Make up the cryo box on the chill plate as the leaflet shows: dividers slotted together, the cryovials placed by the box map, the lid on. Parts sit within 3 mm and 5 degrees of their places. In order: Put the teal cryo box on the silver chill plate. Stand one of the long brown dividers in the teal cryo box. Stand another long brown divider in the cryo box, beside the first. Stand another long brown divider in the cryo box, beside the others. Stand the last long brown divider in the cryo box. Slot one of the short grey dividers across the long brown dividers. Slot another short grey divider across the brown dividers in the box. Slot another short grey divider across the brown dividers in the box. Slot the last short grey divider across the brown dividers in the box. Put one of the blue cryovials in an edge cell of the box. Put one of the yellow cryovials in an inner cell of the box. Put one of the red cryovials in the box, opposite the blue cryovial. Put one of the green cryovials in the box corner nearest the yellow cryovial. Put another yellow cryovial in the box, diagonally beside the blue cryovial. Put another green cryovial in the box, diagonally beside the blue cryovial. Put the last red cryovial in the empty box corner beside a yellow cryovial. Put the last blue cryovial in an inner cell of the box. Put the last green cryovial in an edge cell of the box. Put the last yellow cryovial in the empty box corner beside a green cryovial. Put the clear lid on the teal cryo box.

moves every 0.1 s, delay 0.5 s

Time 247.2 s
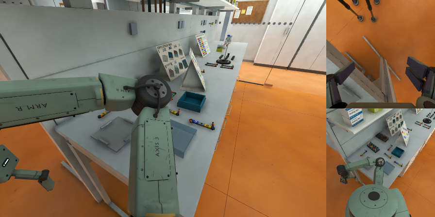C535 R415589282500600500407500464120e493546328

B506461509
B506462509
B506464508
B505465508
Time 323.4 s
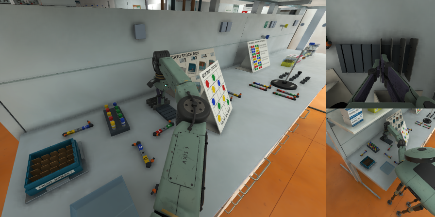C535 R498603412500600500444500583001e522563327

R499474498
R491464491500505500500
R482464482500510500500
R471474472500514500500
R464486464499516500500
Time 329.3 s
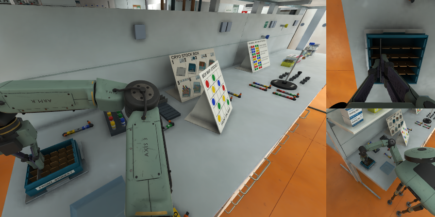C535 R397599312500600500582500557003e485551328

R500478500
R500481500
R499488500
hold
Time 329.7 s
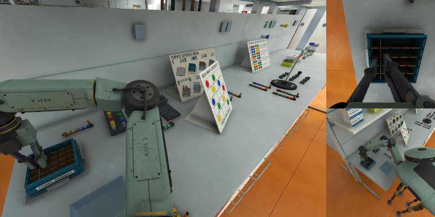C535 R397597312500600500582500557016e485550327

R500500500
hold
B501499500
B506494500
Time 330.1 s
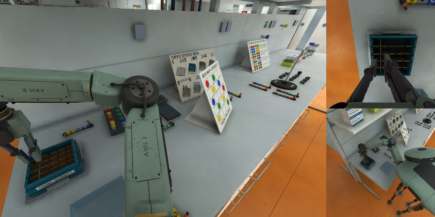C535 R396589312500600500582500557016e484546326

B515485499
B524476498
B528473498
B525475499
B516483499
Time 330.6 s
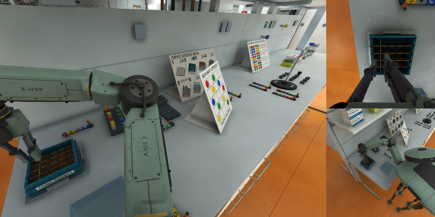C535 R397589312500600500582500557016e484546326

hold
hold
hold
hold
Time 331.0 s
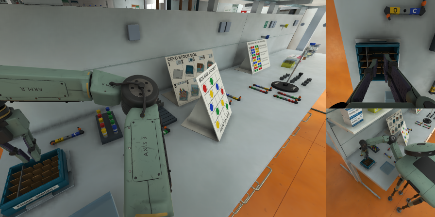C535 R396589312500600500582500557016e484546325

hold
hold
hold
R509500512500495500500
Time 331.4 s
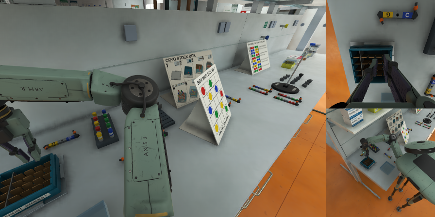C535 R397589312500600500582500557016e484546326

R520500525500489500500
R529500535500485500500
R533500540501483500500
R534500542501482500500
R535500544500481500500
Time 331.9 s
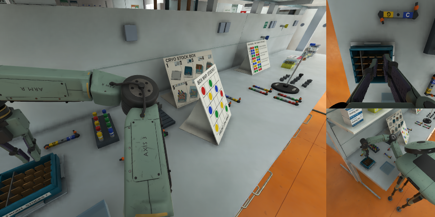C535 R397589312500600500581500558016e485547326

R534500543500481499500
R535500543500481499500e527500496
R533500542500481500500e525497495
R535500544501481500500
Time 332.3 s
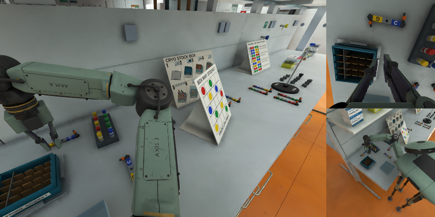C535 R409589327500600500566500575016e499552329

R535500543501481500500
R534500542501481499500e515497495
R534500543501481499500e513494494
R535499543501481500500
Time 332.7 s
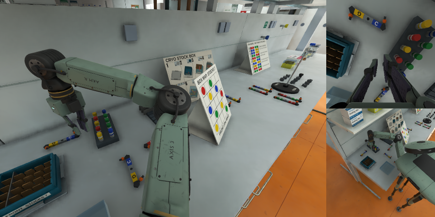C535 R424589346500600500543501590016e510554328

R535500544500481500500
R534501543500481500500
R533500542501481499500
R534500542502481499500
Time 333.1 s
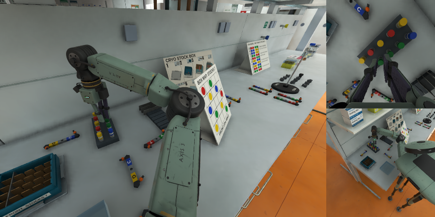C535 R439589364500600500516500599016e517554326

R534500543501481500500
R533501543501481500500
R534505544501481499500
R530509540501482499500
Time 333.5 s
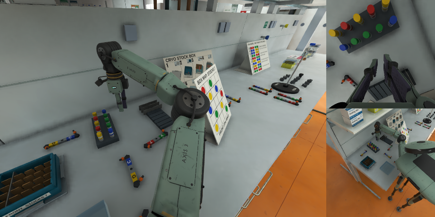C535 R454589383499600499488501599016e518556327

R522515530501485500500
R513519518502489500500
R506515508
R501507503
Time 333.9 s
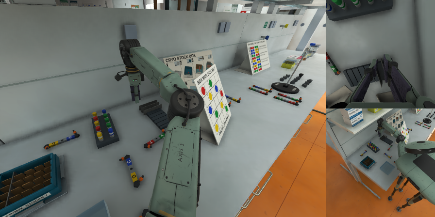C535 R469589401499600499461500592016e512557329

hold
R499501500
hold
hold
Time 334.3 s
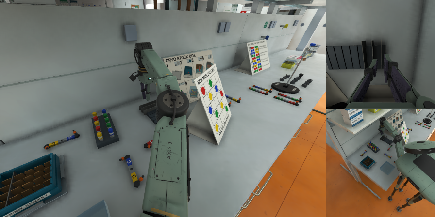C535 R478596412499600500444500583016e507560330

R499506500
R499512500
R500514501499500499500
R500511501
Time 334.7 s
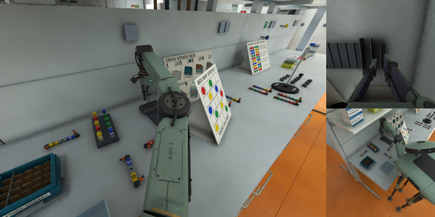C535 R478597412500600500444499583016e508561330

R499506500500500500500
hold
hold
R500500500500500500485
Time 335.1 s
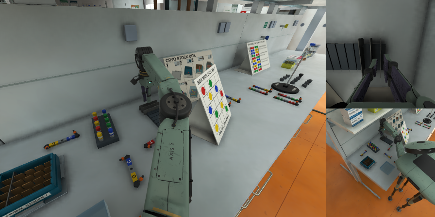C535 R478600413500600500444500583016e509563331

hold
hold
hold
hold
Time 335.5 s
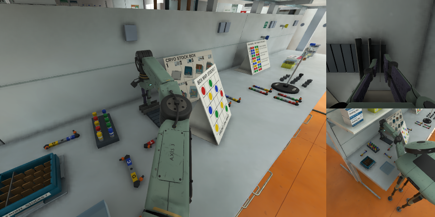C535 R478603413500600500444500583016e509563331

hold
hold
hold
hold
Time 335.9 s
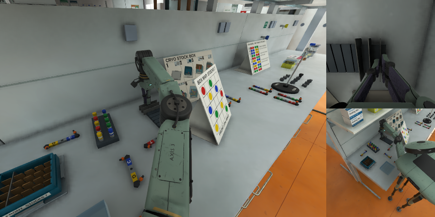C535 R478603413500600500444500583002e509563331

hold
R500488500
R499475498
R492465489500505500500
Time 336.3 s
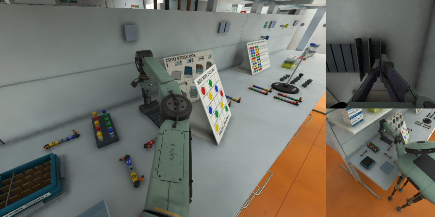C535 R478603413500600500444500583001e509563331

R484465479500510500500
R476473468500514500500
R471487460499516500500
R469495457499517500500
R467499455499517501500
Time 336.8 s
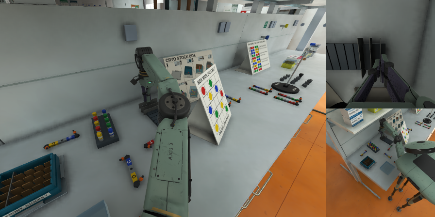C535 R477596412500600500444500583001e507559330

R467500455499517501500
R467501455498517501500
R467500455498517501500
R467500455499518500500
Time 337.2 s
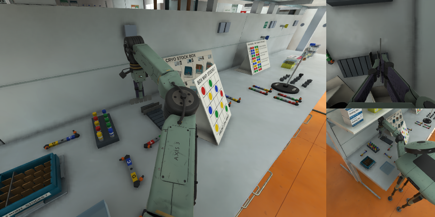C535 R467586398501600501463499593001e516555327

R467500455499518500500
R466500455499517501500
R466500455499517501500
R466500455499517501500
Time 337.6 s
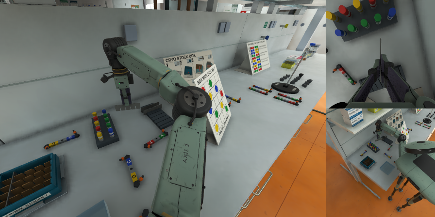C535 R453586379500600501487499599001e520554325

R466500455499517500500
R467500455499517500500
R467501456500517501500
R467500456500517501500
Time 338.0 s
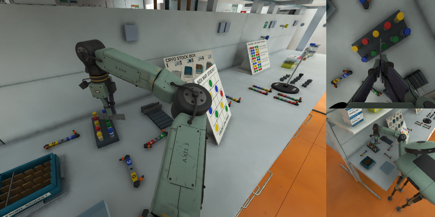C535 R439586360501600501513499599001e517550325

R468500456499517500500e473497503
R467500456499517500500e469504506
R467500457500517501500e468500502
R468500457500517501500e465503502
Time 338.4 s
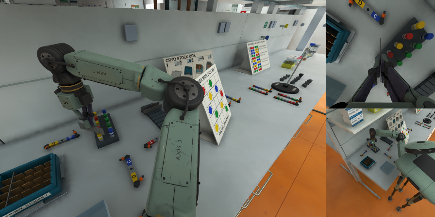C535 R424586340501600500538500593001e509544324

R468501456499517500500e462503500
R468503457499517500500e460507500
R474505465500514500500e467506499
R482507475500510501500
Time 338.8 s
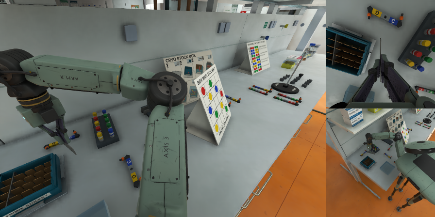C535 R410586321501600500560500580001e496543325

R491506488
R497505496
hold
hold
